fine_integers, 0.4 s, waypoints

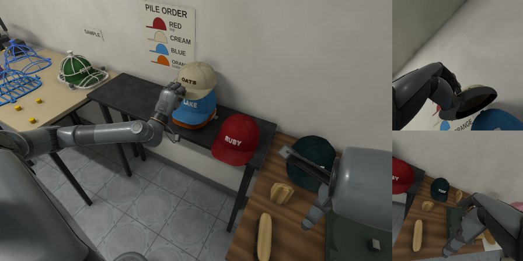R 455 -376 284, 0 1 -100, 97 -25 0, 96, tips 17 -13 122, 29 106 123, 6 107 125, -18 107 121. L 652 169 206, 97 21 -12, -13 2 -99, 0, tips 14 -24 125, 23 -37 108, 6 -38 106, -12 -36 101. Base. Camera 156 -299 656, 55 45 -70, 64 -77 1
45539,-37602,28362,-24795,-19184,-46,9600,1686,-1270,12194,2906,10597,12349,560,10700,12461,-1797,10680,12108,65207,16945,20586,-13668,11537,-9657,0,1395,-2441,12460,2298,-3699,10801,560,-3824,10551,-1198,-3594,10125,0,0,0

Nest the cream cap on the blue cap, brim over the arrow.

45518,-37586,28371,-24796,-19185,-46,9600,1682,-1267,12195,2905,10593,12350,560,10697,12462,-1797,10676,12109,65465,16799,15544,-13393,11436,-10080,0,1367,-4155,12065,2213,-3173,10352,560,-3543,10324,-1206,-3498,10065,7,1,-1
